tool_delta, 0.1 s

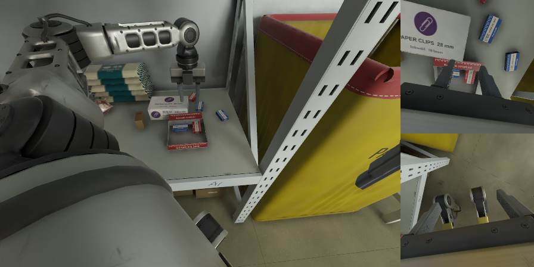R 271 192 55, 0 100 0, 69 0 -73, 110. L -40 311 489, 0 100 0, 100 0 1, 47. Base. Head 47 46. Camera 920, 0 72 70, 100 0 0

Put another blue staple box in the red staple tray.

R500500500 L544524505500500508496 B500500500
